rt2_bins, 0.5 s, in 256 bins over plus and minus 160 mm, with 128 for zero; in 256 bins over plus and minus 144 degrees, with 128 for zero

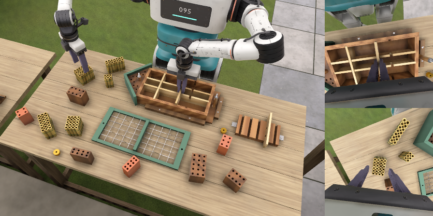R 338 -427 104, 0 0 -100, 47 88 0, 74. L 295 49 58, 0 0 -100, 0 100 0, 7. Base. Camera 1034 201 1029, -53 -17 -83, -32 95 1

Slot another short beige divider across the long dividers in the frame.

0 128 128 128 128 128 128 108 127 128 121 128 128 128 255 128 128 128
